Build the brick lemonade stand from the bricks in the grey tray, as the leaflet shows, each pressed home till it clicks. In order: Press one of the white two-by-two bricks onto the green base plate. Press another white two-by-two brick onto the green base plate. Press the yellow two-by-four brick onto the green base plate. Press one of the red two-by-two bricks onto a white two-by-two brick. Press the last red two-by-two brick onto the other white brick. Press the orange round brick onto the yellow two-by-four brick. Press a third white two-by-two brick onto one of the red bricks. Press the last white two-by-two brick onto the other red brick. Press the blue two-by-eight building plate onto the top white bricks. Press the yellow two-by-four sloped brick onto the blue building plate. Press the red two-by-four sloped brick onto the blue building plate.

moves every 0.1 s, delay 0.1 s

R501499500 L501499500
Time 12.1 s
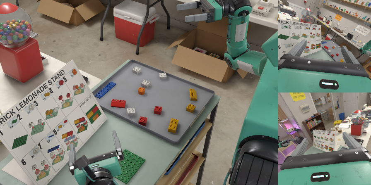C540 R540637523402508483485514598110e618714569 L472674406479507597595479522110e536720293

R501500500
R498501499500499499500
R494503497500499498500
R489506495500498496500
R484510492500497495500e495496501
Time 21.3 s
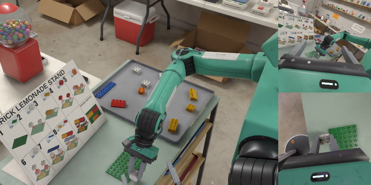C540 R500749428478591466416500554030e552696532 L509674381479506598595479522110e573741300

R501502500
hold
R502502501
hold
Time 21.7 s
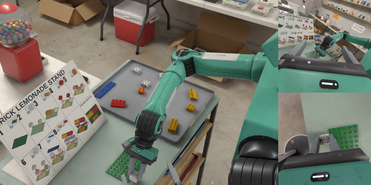C540 R500750428478591466416500554030e552697531 L509674381479506598595479522110e573741300

hold
hold
R501501500
R501503500
R501505500
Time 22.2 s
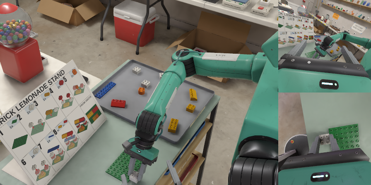C540 R501751428478591466416500554030e552698531 L509674381479506598595479522110e573741300

R501504501
R501504501
R501503501
hold
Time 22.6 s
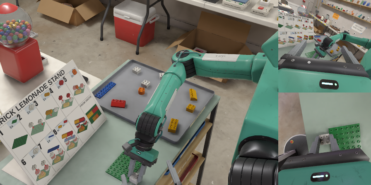C540 R501753428478591466416500554030e552698531 L509674381479506598595479522110e573741300

hold
R501501500500500500510
R501499500
hold
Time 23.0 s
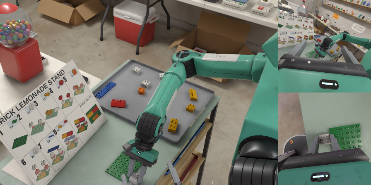C540 R500753428478591466416500554040e552698531 L509674381479506598595479522110e573741300

R501496500
R501487501
R501479500500500500480
R500482498
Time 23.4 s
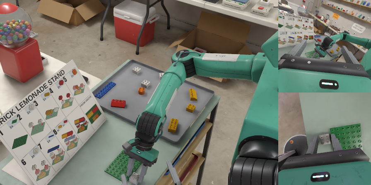C540 R500751428478591466416500554040e552697532 L509674381479506598595479522110e573741300

R499491496
R499497497
hold
hold
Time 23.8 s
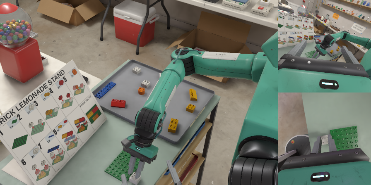C540 R500747427478591466416500554020e551695531 L509674381479506598595479522110e573741300

R502499500500500500480
hold
R501500500
hold
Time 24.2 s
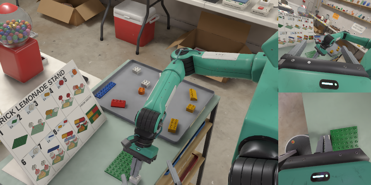C540 R500746427478591466416500554000e550695530 L509674381479506598595479522110e573741300

R501500501
R501502501
R501504500
R501505500
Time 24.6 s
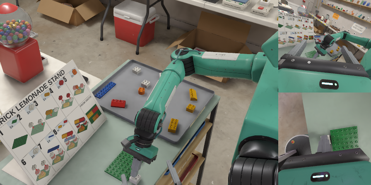C540 R500747427478591466416500554000e551696530 L509674381479506598595479522110e573741300

R501506500
R501506501
R501505501
R501503501
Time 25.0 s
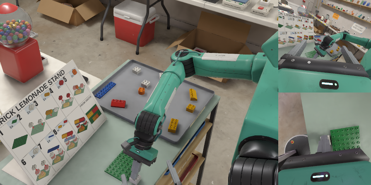C540 R500750427478591466416500554000e551697530 L509674381479506598595479522110e573741300

hold
hold
R501505500
R501507500
hold
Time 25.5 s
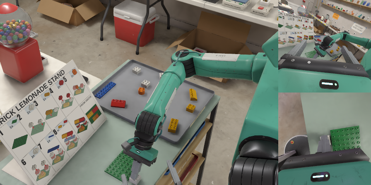C540 R500750427478591466416500554000e551697530 L509674381479506598595479522110e573741300

hold
R501510501
R501512501
hold
hold
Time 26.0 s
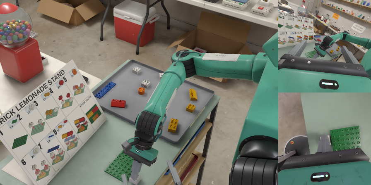C540 R500750427477591465416500554000e551697531 L509674381479506598595479522110e573741300

R501515500
R501517500
hold
hold
R501504501501504499510
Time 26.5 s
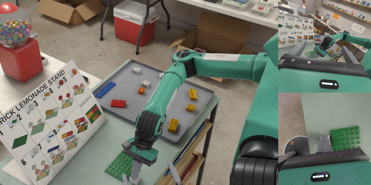C540 R500750427477591465416500554000e551698531 L509674381479506598595479522110e573741300

R501492501501509499511
R500489500501514499500
R501489500501518500506
R502496501500520500500
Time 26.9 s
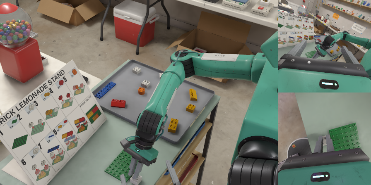C540 R499747427473591469425500566017e551697530 L508674381479506598595479522110e573741299

R501499503500520500505
R500499503500520500500
R499498502500520500506e496500493
R500498501500520500500
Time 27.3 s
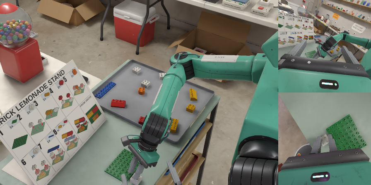C540 R499747427465591478447500585028e550698528 L509674381479506598595479522110e573741300

R500499502501520500504
R501499503500520500500
R501498502500520500505
R501499502500520500500
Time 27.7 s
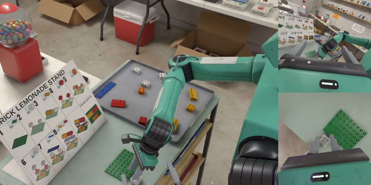C540 R499746428460591491477500597037e548700523 L509674381479506598595479522110e573741300

R501499502500520500506
R501499503500520500500
R501498503501520500505
R501499502501520500500
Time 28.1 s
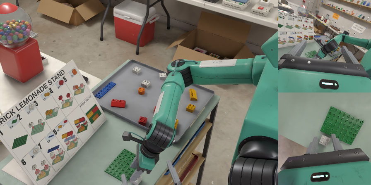C540 R499746429459591501503500600048e547701519 L509674381479506598595479522110e573741300

R502499502500520500506
R502499502500520500500
R502498502500520500500e494496487
R502498502500519500500e492489488
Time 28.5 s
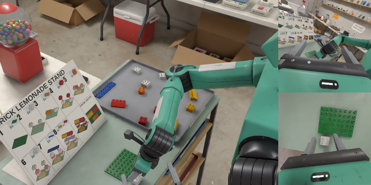C540 R499746430461591514535500594054e544703512 L509674381479506598595479522110e573741300

R503497502500519500500e491484489
R505496500500515499500e492485490
R505494497500509500500e493486491
R504495498500504500500
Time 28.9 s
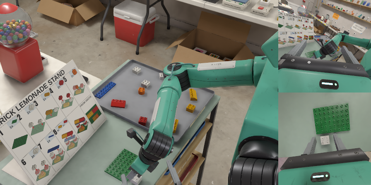C540 R500745430465591522553500585054e542698509 L509674381479506598595479522110e573741300

hold
R502499500
hold
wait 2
R502507499
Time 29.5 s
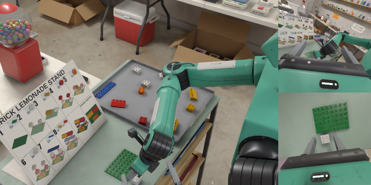C540 R500744429465591522555500584054e541696508 L509674381479506598595479522110e573741300

R503514498
R502517499
R501515500
R501512501500499500500
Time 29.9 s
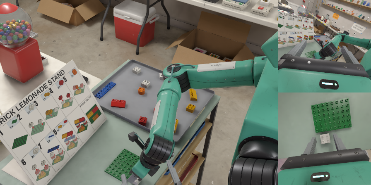C540 R501750429465591522554500584054e542700507 L509674381479506598595479522110e573741300

R502509500
hold
hold
hold
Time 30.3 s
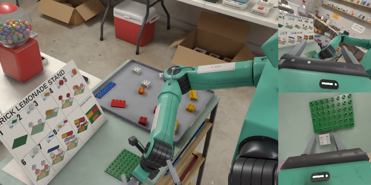C540 R501753429465591522554500584054e542701507 L509674381479506598595479522110e573741300

R501499501
R501499501500500500460
R501499501500500500460
R501499500500500500460
R501499500500500500467
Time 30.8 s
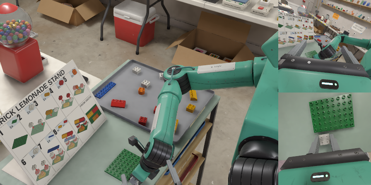C540 R501753429465591522554500584031e542701507 L509674381479506598595479522110e573741300

R501498500
R500490501
R498480502
R489473506
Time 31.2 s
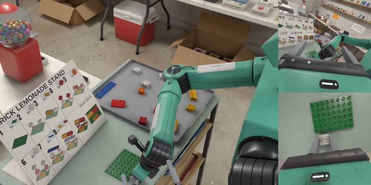C540 R500750429466591522554500584030e542700507 L509674381479506598595479522110e573741300

R479473509500501500500
R469483513
R465496515
R467505515500501501500
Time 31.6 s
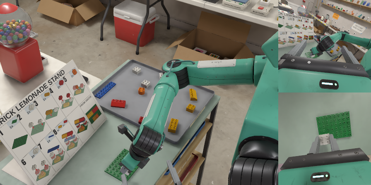C540 R488742434466591523555499584030e540694509 L509674381479506598595479522110e573741300

R474509512
R484511508
R493511504
R498507502
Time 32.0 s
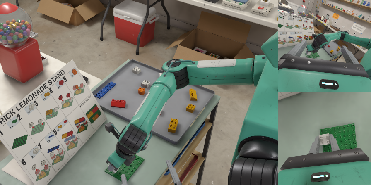C540 R481746437466591523555500583030e541694509 L509674381479506598595479522110e573741300

hold
hold
hold
R501502500
R500505500
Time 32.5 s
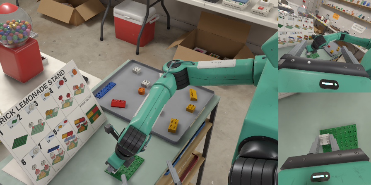C540 R480748438466591523555500583030e541695509 L509674381479506598595479522110e573741300

R500505500
R501503500
R501502501
R501502501
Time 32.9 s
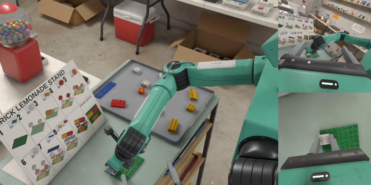C540 R480750437466591523555500583030e541696508 L509674381479506598595479522110e573741300

hold
R502502500
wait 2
R502501500
R501500500
R502500500
hold
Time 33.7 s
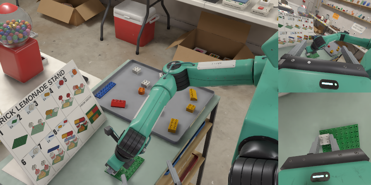C540 R480750438466591523555500583030e541696508 L509674381479506598595479522110e573741300

hold
R501500500
hold
R501501500
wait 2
R501503500
R501505500
R501506500
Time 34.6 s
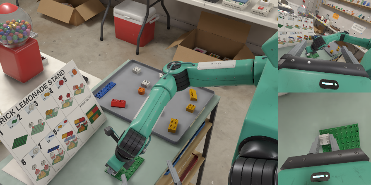C540 R480751437465591523555500583030e541696508 L509674381479506598595479522110e573741300

R501507500
R501507500
R501509500
hold
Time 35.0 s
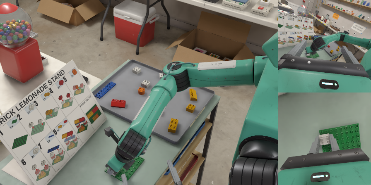C540 R480751437465591523555500583030e541697508 L509674381479506598595479522110e573741300

hold
R501504500500500500514
R501500500
hold
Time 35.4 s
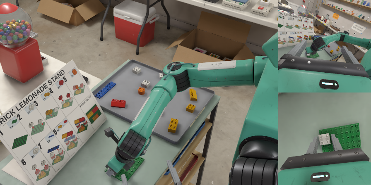C540 R480752437466591523555499583044e541697508 L508674381479506598595478522110e573741300

hold
R502497501
hold
hold
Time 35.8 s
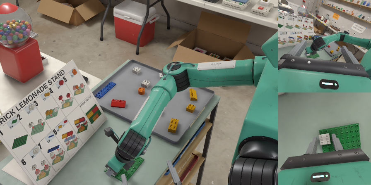C540 R480751437465591523555500583044e541697508 L509674381479506598595479522110e573741300

hold
R502489503
R502479508
R503474521
R505476534
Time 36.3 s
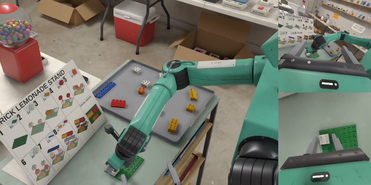C540 R480747439465591523555500583044e541695510 L509674381479506598595479522110e573741300

R506482546500501500500
R507489552500502501500
R507495555
R508498555500501500503
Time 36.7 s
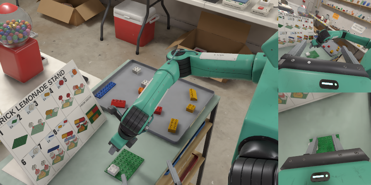C540 R483740459465591524556500583044e549691530 L509674381479506598595479522110e573741300

R507499556501502500500
R507499555
R507498555500502501500
R508498556500502501500e530494536
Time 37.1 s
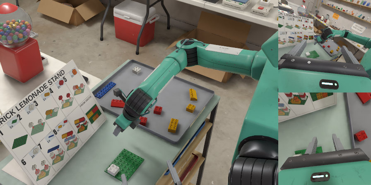C540 R485740479466591525558500582047e557690542 L509674381479506598595479522110e573741300

R508499556501502500500e531493534
R507499556501502500503e531495530
R507499555500502500500e532495528
R508499556500502501500
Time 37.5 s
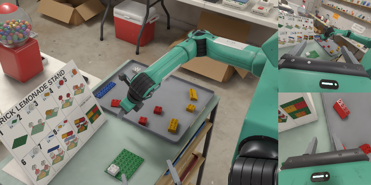C540 R488740502466590526560500580050e570687556 L509674381479506598595479522110e573741300

R508498556500502501500
R507498556501502501500
R507499555501502501500
R507499556501502500503
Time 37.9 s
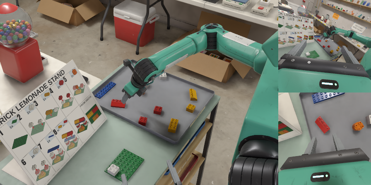C540 R492739528466590527562500578050e588685568 L509674381479506598595479522110e573741300

R508499555500502500500e528493515
R507498556500502501500
R507498554
R507498555501502501500
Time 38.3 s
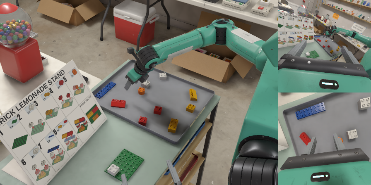C540 R495739551466590528564500577053e600683574 L509674381479506598595479522110e573741300

R507499554
R507499555
R507500553500501500500e515496505
R507500549500502501500e512496504
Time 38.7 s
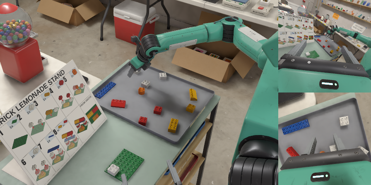C540 R498739573466590529566500575053e608682577 L509674381479506598595479522110e573741300

R506501541
R505504534
R503506523
R503507514501501500500
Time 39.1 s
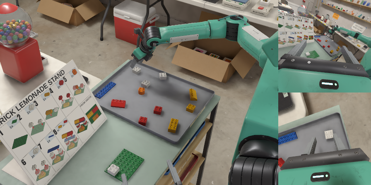C540 R500741590466589530567500574053e612682577 L509674382479506598595479522110e573741300

R502505506
hold
hold
hold
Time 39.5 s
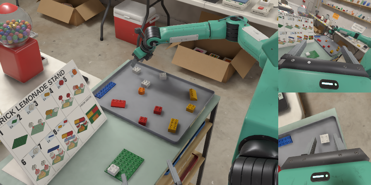C540 R500743592467589530567500574053e612683577 L509674382479506598595479522110e573741300

hold
hold
R500499498
hold
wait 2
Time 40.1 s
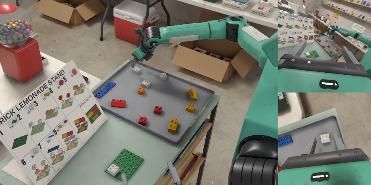C540 R500743592467589530567500574053e612683577 L509674382479506598595479522110e573741300

R500506500500499500500
R499514499500498500500
R499518499500498500500
R500516499500498500500
R501513499
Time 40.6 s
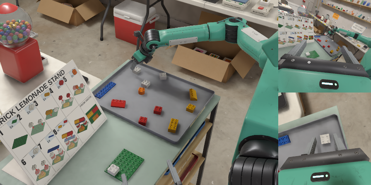C540 R500748592466589530566500575053e611685577 L509674382479506598595479522110e573741300

R501509499
R500504500
hold
hold
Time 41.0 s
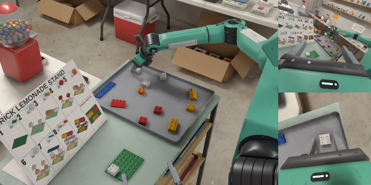C540 R500752592466589529565500576053e611687577 L509674382479506598595479522110e573741300

hold
R502499499500500501460
R501499499500500501460
R501499500500500500460
R500499500500500500469
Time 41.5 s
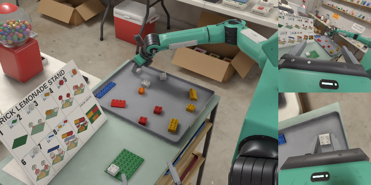C540 R500752592465589529565500576031e611687577 L509674382479506598595479522110e573741300

hold
hold
R501493498
R501483496
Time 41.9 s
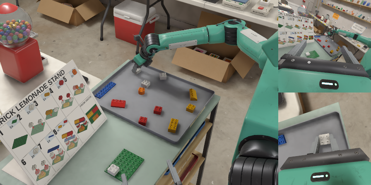C540 R500751592466589529565500576030e611686577 L509674382479506598595479522110e573741300

R501475487
R500473473500499500500
R499477459e494490500
R499485451500499499500
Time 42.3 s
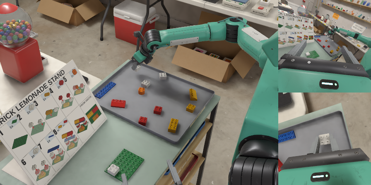C540 R499743584465589529565500576030e611684577 L509674382479506598595479522110e573741300

R499493446500499499500
R499498443500498500500
R499500443
R499501443499498500500
